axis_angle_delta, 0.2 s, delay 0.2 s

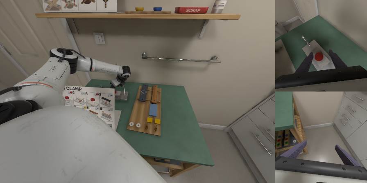R 395 -357 790, 70 12 -71, 17 -99 0, 128. L 448 609 877, -5 60 -80, 100 8 0, 71. Base. Head 42 42. Camera 132 56 1377, 55 50 -67, 67 -74 0

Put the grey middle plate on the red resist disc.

left position: 5.7 -1.8 3.9; rotation: -0.01 0.00 -1.00 15.4; gripper: 7.5
base: 0.0 0.0 0.0
head: -0.1 0.0
